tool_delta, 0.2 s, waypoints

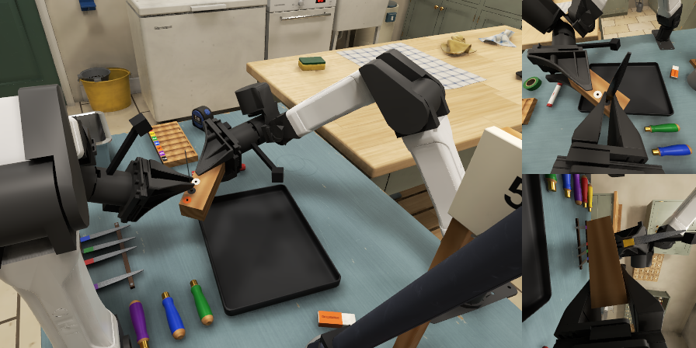R -98 435 566, -81 14 -57, 1 -97 -26, 38. L -117 402 509, 80 48 37, 28 26 -92, 11. Camera 568, 2 60 80, 100 -3 0

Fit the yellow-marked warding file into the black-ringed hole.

R517513491505504503517 L513520509503506498490
